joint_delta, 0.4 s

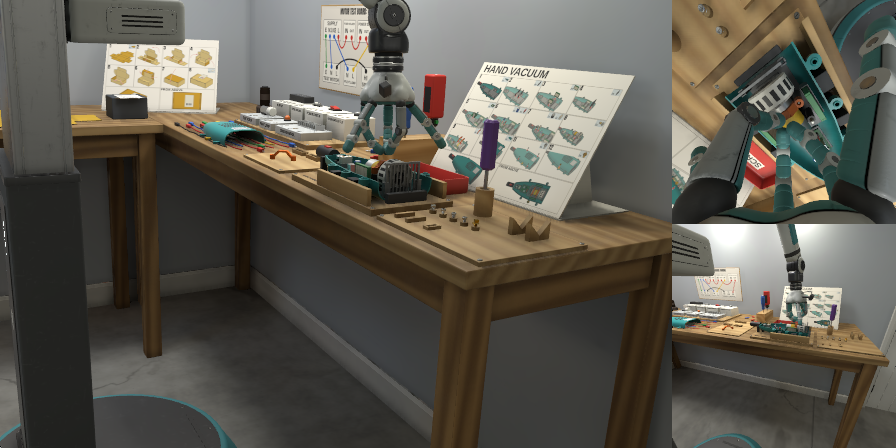R joints 27 47 104 -9 28 -110, 520 -255 953, -1 -8 -100, -2 100 -8, 6, tips 0 -11 142, 109 -35 133, 7 8 143, -8 9 144, -108 -35 133. Torso joints 856. Base. Camera -216 -1405 1179, 46 84 -27, 88 -47 4

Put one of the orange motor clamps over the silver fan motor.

R522503485590525400514t500493504i504499497m504506503r497506503l495498496 B500500500
